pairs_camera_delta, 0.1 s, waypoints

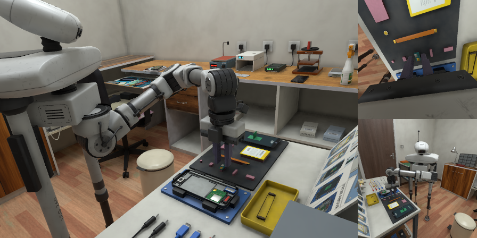R 123 116 694, 8 92 38, 77 19 -62, 21. Base. Camera 419, -9 -92 -38

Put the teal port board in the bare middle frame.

position x=+1 y=+8 z=+2 rotation rx=+0.2 ry=-0.8 rz=-0.8 | base forward=+0 left=+0 turn_left=+0.0
